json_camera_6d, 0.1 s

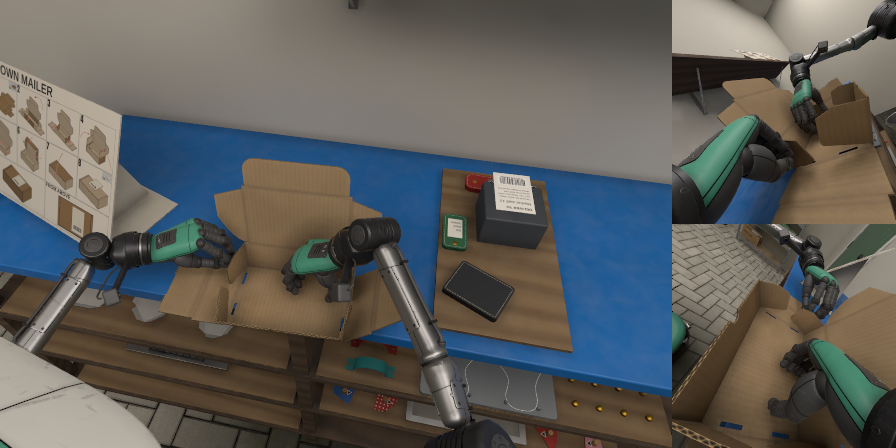R -45 128 820, 0 66 75, -94 -25 22, 50, tips 15 14 124, 21 80 125, 4 79 125, -12 80 122, -27 82 110. L -208 71 836, 70 37 62, -69 58 43, 0, tips 15 -40 124, 21 -50 125, 4 -49 125, -13 -51 122, -27 -53 109. Base. Camera 1513, 0 -67 -74
{"right": {"position": [-0.045, 0.128, 0.820], "rotation": [-0.327, 0.710, -0.624, -0.945, -0.246, 0.216], "gripper": 0.050, "thumb": [0.015, 0.014, 0.124], "index": [0.021, 0.080, 0.125], "middle": [0.004, 0.079, 0.125], "ring": [-0.012, 0.080, 0.122], "little": [-0.027, 0.082, 0.110]}, "left": {"position": [-0.208, 0.071, 0.836], "rotation": [0.196, 0.728, -0.657, -0.691, 0.578, 0.434], "gripper": 0.000, "thumb": [0.015, -0.040, 0.124], "index": [0.021, -0.050, 0.125], "middle": [0.004, -0.049, 0.125], "ring": [-0.013, -0.051, 0.122], "little": [-0.027, -0.053, 0.109]}, "base": [0.000, 0.000, 0.000]}

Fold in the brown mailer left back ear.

{"right": {"position": [-0.045, 0.139, 0.833], "rotation": [-0.326, 0.705, -0.630, -0.945, -0.247, 0.213], "gripper": 0.035, "thumb": [0.012, 0.021, 0.124], "index": [0.021, 0.082, 0.126], "middle": [0.004, 0.079, 0.125], "ring": [-0.012, 0.080, 0.122], "little": [-0.027, 0.082, 0.110]}, "left": {"position": [-0.170, 0.083, 0.824], "rotation": [0.018, 0.739, -0.673, -0.707, 0.485, 0.515], "gripper": 0.000, "thumb": [0.016, -0.045, 0.123], "index": [0.020, -0.047, 0.125], "middle": [0.004, -0.049, 0.125], "ring": [-0.013, -0.051, 0.121], "little": [-0.028, -0.053, 0.109]}, "base": [0.000, 0.000, 0.000]}
